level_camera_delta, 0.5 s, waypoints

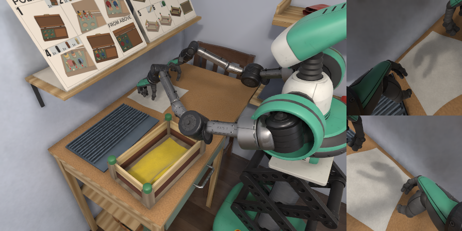R 0 720 1175, 1 100 -1, -88 1 47, 37, tips 15 20 125, 23 72 125, 7 72 125, -10 40 66, -21 39 60. L -125 718 996, 1 100 -1, 74 -2 -67, 37, tips 15 -20 124, 23 -73 125, 6 -73 125, -10 -41 66, -21 -39 59. Base. Camera 1585, 0 65 76, 100 0 0

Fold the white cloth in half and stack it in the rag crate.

R473527519500500501499t500500499i500500500m500500500r500500500l501500499 L474527518501500501501t499500500r500500500l500500500 B500500500
